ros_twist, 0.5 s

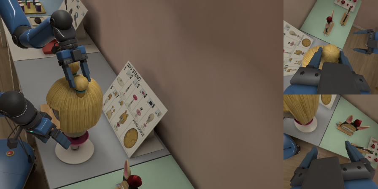R 550 -392 1050, 47 24 -85, 84 -42 35, 94. L 588 -207 1180, 40 -39 -83, -71 -71 -1, 55. Base. Camera 772 -1084 1826, 4 80 -60, 99 6 15

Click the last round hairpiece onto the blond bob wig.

right_twist: {linear: {x: 0.000, y: 0.000, z: 0.000}, angular: {x: 0.00, y: 0.00, z: 0.00}}
right_gripper: {position: 0.094}
left_twist: {linear: {x: 0.000, y: 0.001, z: 0.000}, angular: {x: 0.00, y: 0.00, z: 0.00}}
left_gripper: {position: 0.075}
cmd_vel: {linear: {x: 0.000, y: 0.000}, angular: {z: 0.000}}
